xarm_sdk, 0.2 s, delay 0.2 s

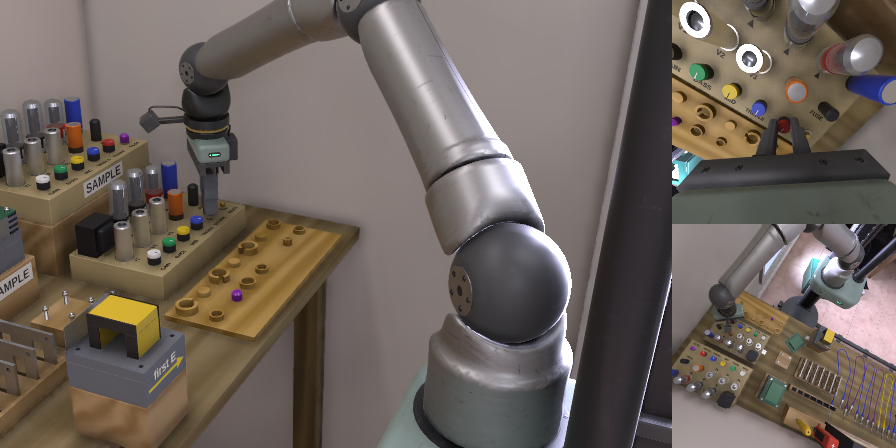R 573 -356 70, 1 0 -100, 64 -77 1, 18. Camera -54 745 660, 31 -84 -44, -93 -36 3
arm.set_servo_cartesian([573.3, -356.3, 69.8, 179.6, -0.4, 39.8])
arm.set_gripper_position(138)

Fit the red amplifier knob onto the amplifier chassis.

arm.set_servo_cartesian([573.5, -356.2, 43.8, 179.7, -0.4, 39.8])
arm.set_gripper_position(0)
